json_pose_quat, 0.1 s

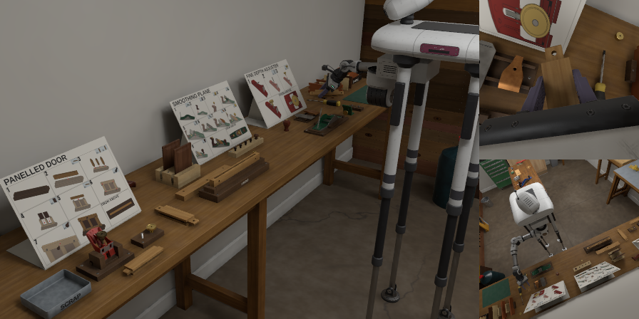R 729 -447 107, 65 -1 -76, 38 -86 34, 45. Base. Camera -452 2099 931, 51 -76 -41, -83 -56 0
{"arm": {"position": [0.729, -0.447, 0.107], "rotation": [0.097, 0.905, 0.246, 0.333], "gripper": 0.045}, "base": [0.000, 0.000, 0.000]}

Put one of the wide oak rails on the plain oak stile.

{"arm": {"position": [0.724, -0.422, 0.125], "rotation": [0.142, 0.862, 0.368, 0.318], "gripper": 0.035}}
